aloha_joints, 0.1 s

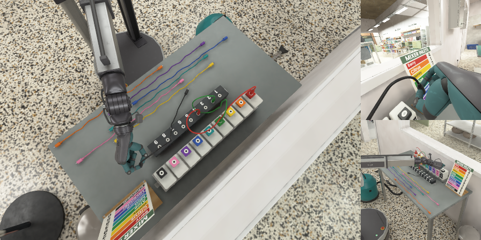R joints 22 86 241 -11 -21 67, 912 -335 250, 74 18 -65, 36 -92 17, 0, tips 18 36 104, 19 59 104, 7 33 70, -8 29 64, -17 31 56. Torso joints 662. Base. Camera 1008 -258 948, -20 18 -96, 61 79 2
[0.391, 1.500, 0.241, -0.199, -0.371, 1.173, 0.00, 0.018, 0.036, 0.104, 0.019, 0.059, 0.104, 0.007, 0.033, 0.070, -0.008, 0.029, 0.064, -0.017, 0.031, 0.056, 0.662, 0.000, 0.000, 0.000]

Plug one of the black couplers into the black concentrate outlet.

[0.364, 1.449, 0.259, -0.216, -0.364, 1.360, 0.00, 0.020, 0.051, 0.094, 0.022, 0.046, 0.095, 0.007, 0.033, 0.070, -0.009, 0.029, 0.062, -0.016, 0.031, 0.057, 0.662, 0.000, 0.000, 0.000]
